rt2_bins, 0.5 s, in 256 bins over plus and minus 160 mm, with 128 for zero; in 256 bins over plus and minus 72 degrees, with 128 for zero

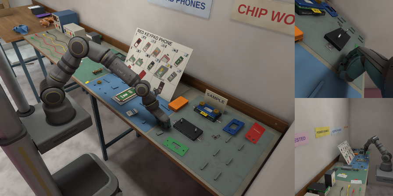R 368 -429 -1, 11 0 -99, 1 -100 0, 4, tips 15 26 91, 16 49 92, 5 37 58. Base. Camera -145 -841 704, 54 55 -63, 72 -70 1

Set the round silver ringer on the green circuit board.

0 128 128 143 128 128 128 255 128 128 128 128 129 128 128 128 128 128 128 128
